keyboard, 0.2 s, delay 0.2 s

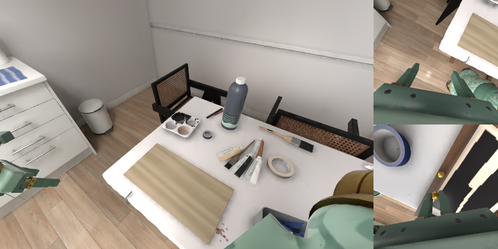R 595 517 -163, -6 100 2, 99 6 11, 17. L -429 427 217, 14 91 39, 94 1 -35, 80. Base. Head -29 44. Camera 1365, 0 69 72, 100 0 0

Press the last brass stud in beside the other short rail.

R> d11 f11 s53 e6 x16
